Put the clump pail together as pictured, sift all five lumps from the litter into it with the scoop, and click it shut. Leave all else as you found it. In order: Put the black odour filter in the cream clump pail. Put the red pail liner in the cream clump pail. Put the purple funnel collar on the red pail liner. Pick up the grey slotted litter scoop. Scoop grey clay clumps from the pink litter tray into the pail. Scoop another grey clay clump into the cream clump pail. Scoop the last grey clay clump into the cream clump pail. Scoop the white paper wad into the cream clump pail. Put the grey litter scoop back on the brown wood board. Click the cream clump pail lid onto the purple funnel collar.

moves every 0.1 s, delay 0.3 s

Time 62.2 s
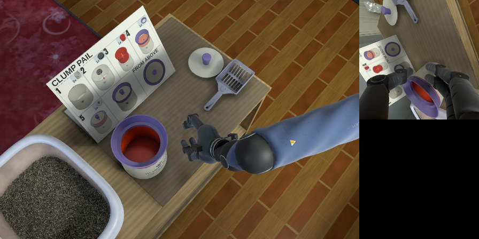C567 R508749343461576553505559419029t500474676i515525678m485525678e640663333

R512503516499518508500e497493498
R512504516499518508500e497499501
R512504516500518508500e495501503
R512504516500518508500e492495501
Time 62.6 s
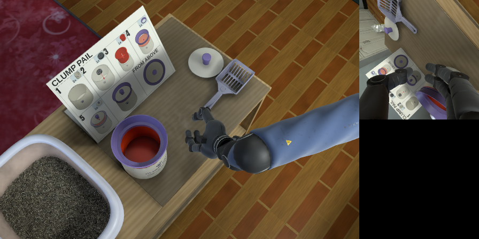C567 R514751351467571562477557421029t500474676i515525678m485525678e639660332

R511503516500518508500e490486498
R511503516499518508500e490488498
R512503516499518508500e490494500
R512504517499518508500e489492499
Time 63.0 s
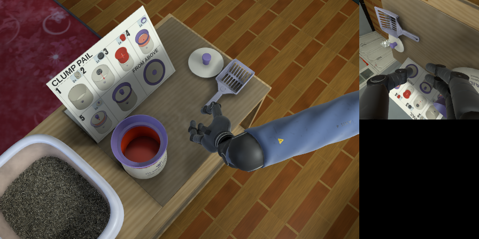C567 R519753357474569568454553429029t500474676i515525678m485525678e637659333

R512504517500518508500e487484497
R511503516500518508500e486487498
R511502516500518508500e489495501
R512503517499518508500e491500502
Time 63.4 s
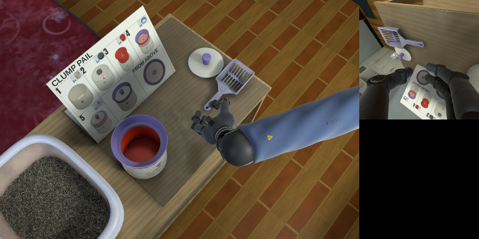C567 R525755366485567573429544445029t500474676i515525678m485525678e630651331

R512504517499518508500e488491498
R511504517499518508500e486487497
R510503516500517508500e488493499
R511504517500517508500e492502503
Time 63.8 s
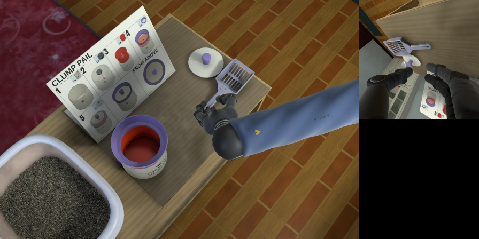C567 R530758374496566575412534466029t500474676i515525678m485525678e625648331

R512506518499517508500e493507504
R511508518499517508500
R509510518500517508500
R506515518501516508500
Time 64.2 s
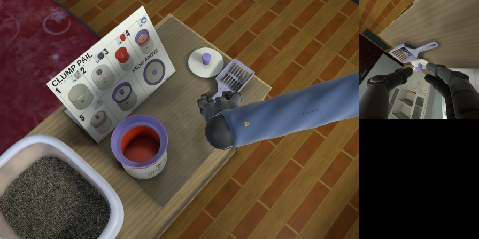C567 R535759380506567574404524486029t500474676i515525678m485525678e621645331

R503525519502514507500
R501524516502510505500
R500512507501505502500
R500500500
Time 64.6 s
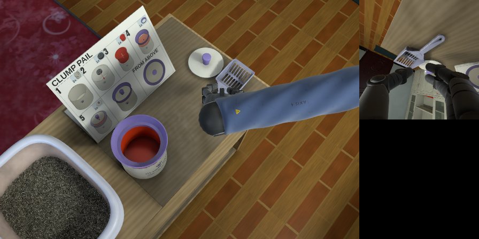C567 R539765389515568572401512510029t500474676i515525678m485525678e617649333

hold
hold
R500499499
Rt500484500i500491500m500511500
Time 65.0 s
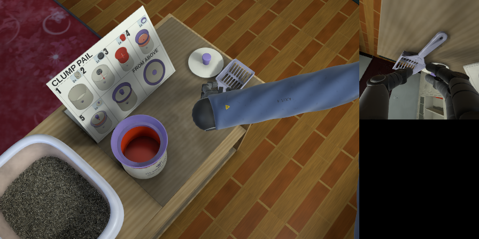C567 R539772393519568571402508519029t500474676i515525678m485525678e613653336

Ri500484494
Rt500487500i500484494m500511500
Ri500485494m500507500
Ri500485493
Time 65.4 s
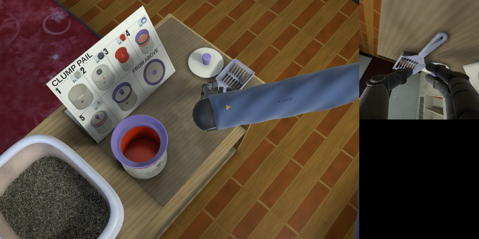C567 R539772393519568571402508519036t500467677i515521678m485529678e613653336

Ri500486492m500502500
Ri500486492
Ri500487491
Ri500487490
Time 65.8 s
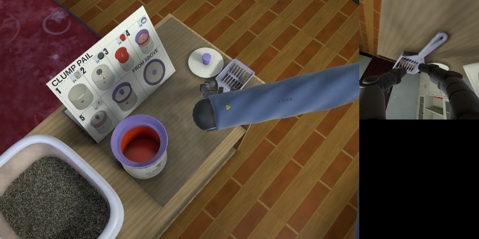C567 R539771393519568571402508519039t500458676i515502670m485538678e613653336

Ri500488490
Ri500488490
Ri500492491
Ri500494492
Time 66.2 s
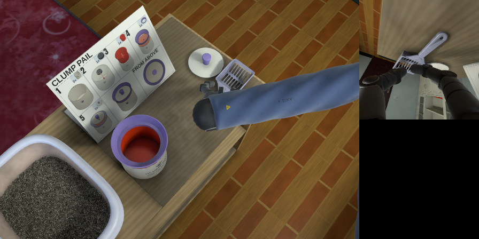C567 R539771393519568571402508519031t500458676i515486659m485538678e613653336

R500499498i500497494
R499507498i500498494e497506503
R499516499500499500500i500499495e495508504
R499520499i500499495e495512506
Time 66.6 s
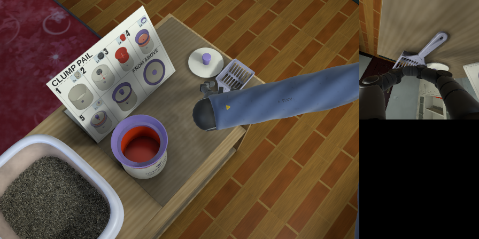C567 R540771393519568571402508519026t500458676i515477649m485538678e613653336

R499520499500499500500t500505498i500499495e496513506
R499519498t500504498i500499495
R499518498t500503498i500499495
R499516498t500502498i500499495
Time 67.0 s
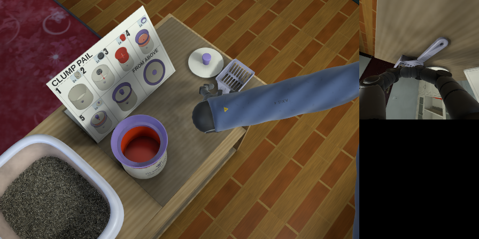C567 R539779393519568571402508518026t500458676i515474642m485538678e610656337

R499515499i500500495
R500515499500499500500t500502498i500500495
R500513499i500500495
R500507498t500502498i500500495
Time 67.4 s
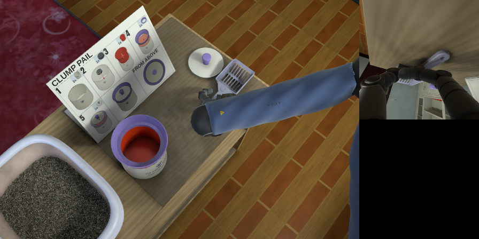C567 R539786393518568571402508518020t500463673i515473636m485538678e607661339

Rt500502498i500501496
Rt500500498i500502497
Rt500499498i500503497
Rt500493498i500503498m500489500
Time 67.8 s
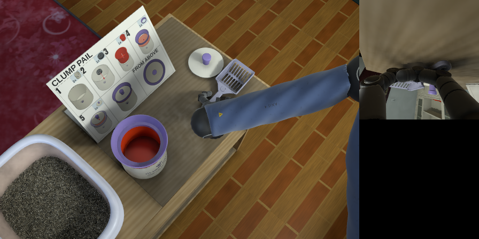C567 R539790393518568571402508517019t500464672i515473629m485538678e607663340

Rt500516497i500504498m500487499
Rt500520497i500504498m500484497
Rt500520497i500503497m500484495
Ri500501495m500484495
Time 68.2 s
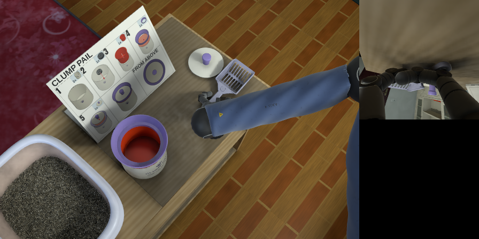C567 R539791393518568571402508517018t500463669i515475622m485531678e607663340

Rt500506498i500500497m500484495
Rt500507497i500498500m500485494
Rt500508497i500497503m500485494
Rt500508497m500485494
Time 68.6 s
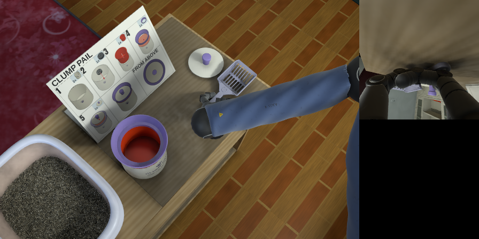C567 R539791393518568571402508517000t500481666i515476615m485520676e607663340

Ri500498504
hold
hold
Ri500504502m500508499
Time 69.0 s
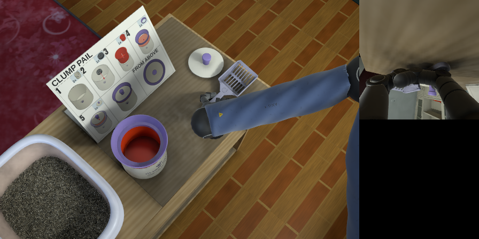C567 R539791393518568571402508517000t500483666i515473617m485519675e607663340

Ri500506502m500507498
Ri500507501m500507498
Rt500507497i500506503m500507498
Rt500508496i500504504m500508498
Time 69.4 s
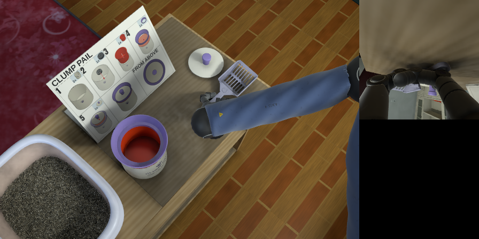C567 R539791393518568571402508517000t500485665i515475618m485525675e608663340

Rt500510495i500500506m500510499
hold
hold
R500500499
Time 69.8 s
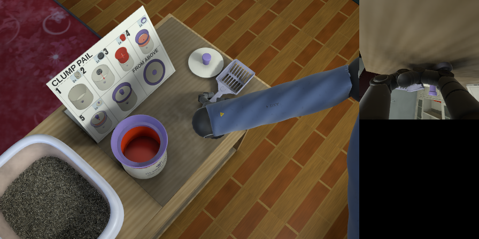C567 R539791393517568571402507517000t500493662i515478619m485534673e608663340

Ri500496496m500501502
Ri500494493
hold
Ri500496494m500493503
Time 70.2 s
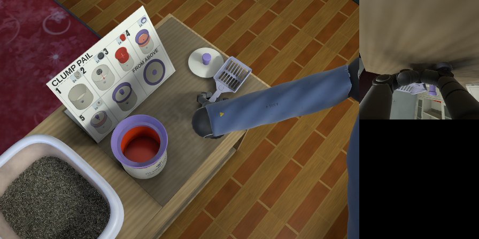C567 R539791393517568571402507517000t500496661i515477622m485538673e608663340

Ri500499498
Ri500503502m500484496
Ri500504504m500484496
Ri500504505m500484496
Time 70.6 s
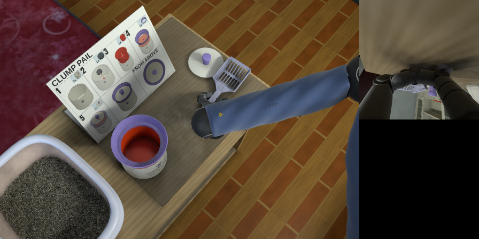C567 R539791393518568571402508517000t500497660i515471615m485537676e607663340

Ri500505506m500484495
Ri500505507m500485495
Ri500505508
hold
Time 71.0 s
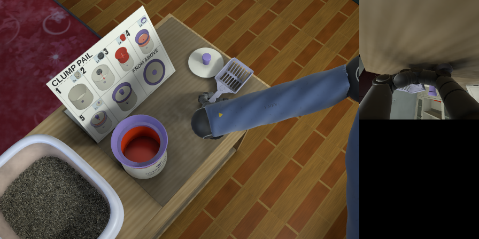C567 R539791393518568571402508517000t500496660i515475618m485531676e607663340

hold
Rt500486511i500497496m500507501
Rt500491510i500495493m500511502
Rt500492509i500495492m500514502
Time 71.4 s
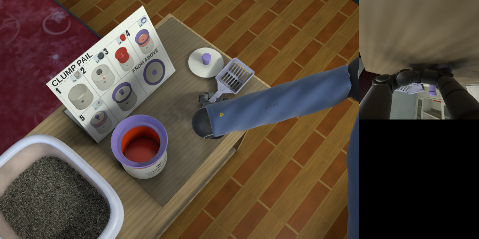C567 R539791393517568571402507517000t500496660i515476622m485530676e608663340

Rt500495508i500497495m500508502
Rt500498506i500501501m500498500
Rt500500503i500502503m500493499
Rt500501500i500502504m500493499
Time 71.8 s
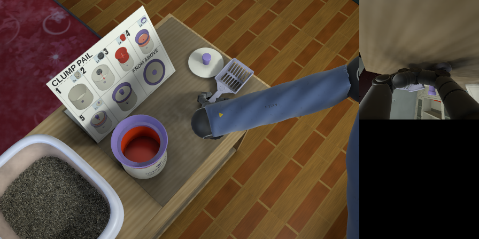C567 R539791393518568571402508517000t500490668i515472615m485542678e607663340

Rt500500498
Rt500496499m500498500
Rt500494499
Rt500495499m500499500
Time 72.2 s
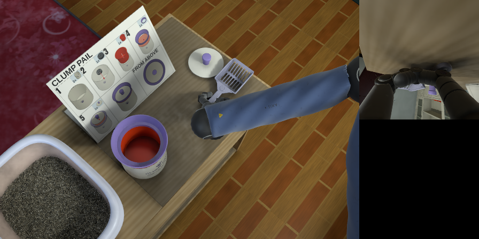C567 R539791393518568571402508517000t500492669i515474618m485536677e607663340

Rt500497498
Rt500501499m500491501
Rt500514497i500501500m500488499
Ri500502500m500484495
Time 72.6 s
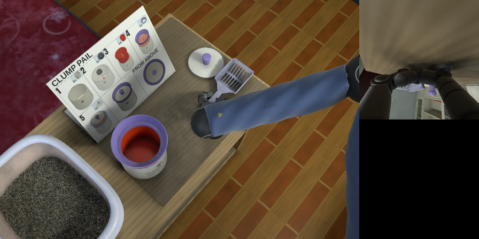C567 R539791393518568571402508517000t500489665i515474619m485535677e607663340

Rm500484495
hold
Ri500499500
hold
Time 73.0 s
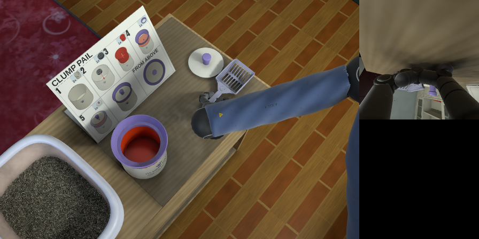C567 R539791393518568571402508517000t500496665i515476619m485531677e607663340

hold
hold
hold
R499485499e503493497
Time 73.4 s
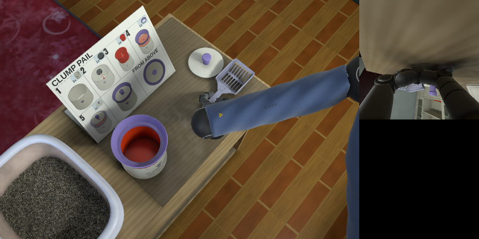C567 R539791393518568571402508517000t500496665i515475619m485531678e607663340

R499471499
R500461498
R501461498
R500462499e512484492
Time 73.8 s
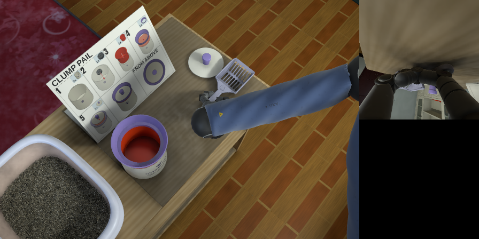C567 R539788393518568571402508517000t500496665i515475619m485531678e607662340

R500466499e509485493
R500477499
hold
hold
